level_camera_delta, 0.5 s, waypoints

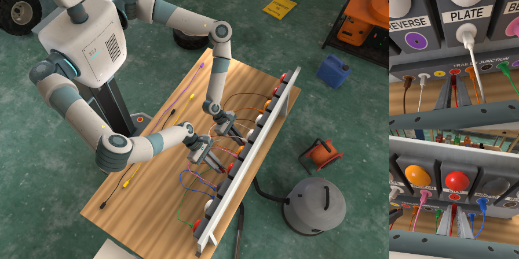R 91 1236 445, 60 71 -36, -53 1 -85, 14. L 215 1353 632, 60 71 -37, -52 0 -85, 14. Base. Camera 1446, -2 89 46, 100 2 0

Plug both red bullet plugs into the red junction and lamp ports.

R506500496500500500486 L498514494500500500486 B501500500
